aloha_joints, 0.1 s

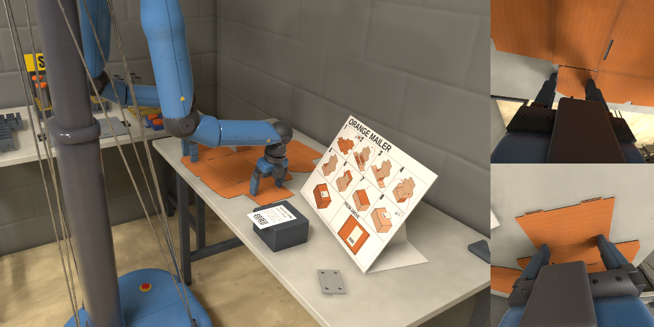R joints 7 -1 82 15 -83 80, 415 -201 18, 0 26 -97, -100 0 0, 94. L joints -13 -17 98 3 -80 12, 310 150 14, 0 -6 -100, 0 -100 6, 56. Torso joints 818. Base. Camera -345 -1199 725, 50 74 -44, 84 -55 3
[-0.225, -0.299, 1.707, 0.059, -1.392, 0.217, 0.60, 0.130, -0.017, 1.430, 0.262, -1.452, 1.405, 1.00, 0.818, 0.000, 0.000, 0.000]

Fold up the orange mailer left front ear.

[-0.233, -0.295, 1.703, 0.067, -1.389, 0.225, 0.59, 0.132, -0.014, 1.410, 0.267, -1.436, 1.395, 1.00, 0.818, 0.000, 0.000, 0.000]
